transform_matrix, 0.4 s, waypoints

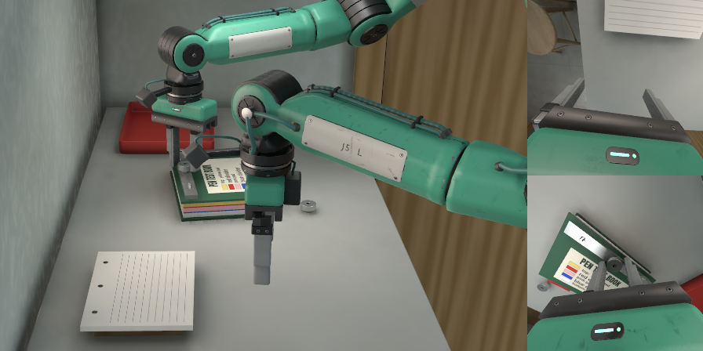R 702 -81 67, 0 0 -100, 89 -45 -1, 35. L 540 357 122, 0 0 -100, 0 -100 0, 110. Base. Camera 509 1388 668, 3 -92 -39, -100 -4 3
right matrix: 0.455 0.891 -0.005 0.702 0.891 -0.455 0.004 -0.081 0.002 -0.006 -1.000 0.067; gripper: 0.035
left matrix: 1.000 0.001 -0.002 0.540 0.001 -1.000 -0.002 0.357 -0.002 0.002 -1.000 0.122; gripper: 0.110
base: 0.000 0.000 0.000

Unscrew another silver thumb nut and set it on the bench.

right matrix: 0.991 0.132 -0.002 0.702 0.132 -0.991 0.006 -0.081 -0.001 -0.006 -1.000 0.068
left matrix: 1.000 0.001 -0.001 0.540 0.001 -1.000 -0.001 0.357 -0.001 0.001 -1.000 0.122
